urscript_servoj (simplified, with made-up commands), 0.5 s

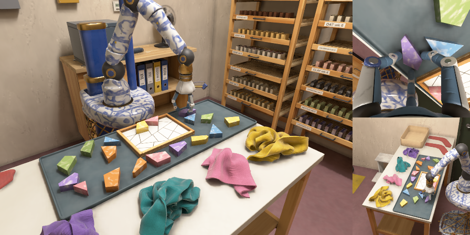R joints -52 18 -18 123 8 40 96, 356 221 41, 0 0 -100, 39 -92 0, 48, tips 0 -31 146, 28 16 146, -29 16 146. Torso joints 495. Base. Camera 1124 -415 531, -70 53 -48, 60 80 -1
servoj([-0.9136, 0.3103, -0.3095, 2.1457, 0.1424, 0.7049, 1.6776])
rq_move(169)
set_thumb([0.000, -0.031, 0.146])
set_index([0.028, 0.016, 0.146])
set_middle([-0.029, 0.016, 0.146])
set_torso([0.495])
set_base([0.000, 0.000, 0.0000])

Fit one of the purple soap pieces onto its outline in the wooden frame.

servoj([-0.9085, 0.3285, -0.3033, 2.1523, 0.1518, 0.6794, 1.6692])
rq_move(208)
set_thumb([0.000, -0.024, 0.144])
set_index([0.019, 0.010, 0.144])
set_middle([-0.019, 0.011, 0.144])
set_base([0.000, 0.000, 0.0002])
